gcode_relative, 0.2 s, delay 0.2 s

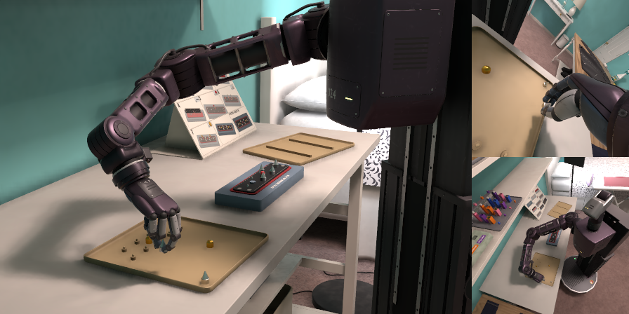R 449 -13 59, 1 0 -100, -62 78 0, 8, tips 12 29 105, 20 49 105, 5 50 105, -8 34 50, -18 34 45. Base. Camera 625 892 475, -31 -91 -27, -95 32 0

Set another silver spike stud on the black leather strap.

G91 G1 X-29.5 Y-35.5 Z4.0 A0.1 B0.2 C-4.9 S0.0
M100 (thumb) 0.5 2.8 -1.1
M100 (ring) 0.1 0.8 -1.3
M100 (little) -0.1 0.7 -1.3
